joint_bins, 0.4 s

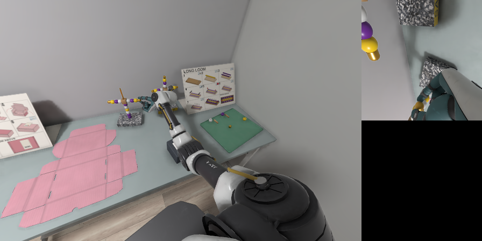R joints 45 11 74 40 -65 136, 743 -230 172, 80 59 8, 15 -8 -99, 6, tips 16 31 125, 16 59 125, 7 44 68, -10 41 61, -21 40 55. Torso joints 305. Base. Head -35 41. Camera 93 -52 628, 57 -43 -70, -58 -81 4

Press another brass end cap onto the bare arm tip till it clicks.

130 125 125 125 129 128 0 128 128 128 128 128 128 128 128 127 128 128 127 128 128 128 128 128 128 128 128 128
